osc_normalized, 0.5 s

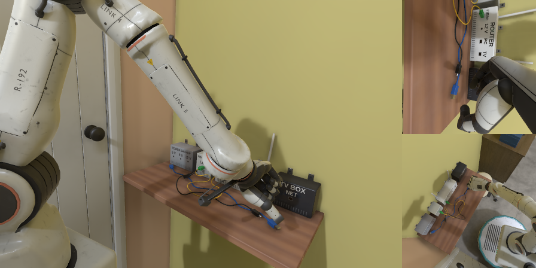R 496 -398 875, 25 -67 -70, 92 39 -6, 28, tips 23 31 160, 24 99 157, 9 62 106, -14 57 94, -30 55 84. Base. Camera -111 -432 1228, 88 41 -23, 44 -90 5

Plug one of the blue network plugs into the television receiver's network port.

[0.012, 0.012, 0.009, -0.039, -0.311, -0.353, 0.66, 0.004, 0.018, -0.020, 0.001, -0.023, 0.004, 0.000, 0.000, -0.007, 0.000, 0.000, 0.000, 0.000, 0.000, 0.000, 0.000, 0.000, 0.000]
